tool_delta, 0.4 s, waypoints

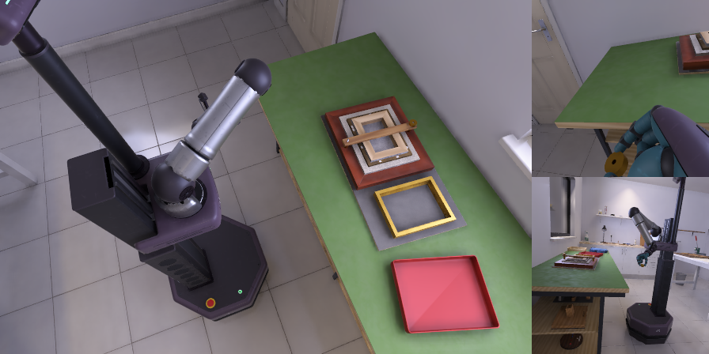R -193 1074 851, -19 66 73, 97 0 25, 14, tips 15 26 124, 15 65 126, 6 45 63, -10 43 56, -22 42 51. Base. Camera 1989, -4 90 44, 100 4 0

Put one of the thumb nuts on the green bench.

R500501500500500500486t501511497i501489497m500500500r500499500l500500500 B616502500
